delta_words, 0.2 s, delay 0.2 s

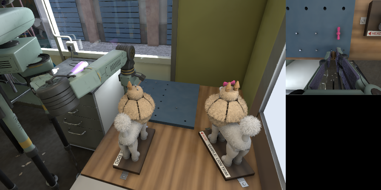R -96 544 758, 1 100 0, -31 1 -95, 14. Base. Camera 631, -4 57 82, 100 7 0

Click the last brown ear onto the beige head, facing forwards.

R right 12 up 87 near 51 tipaway 0 close 4 B500500500
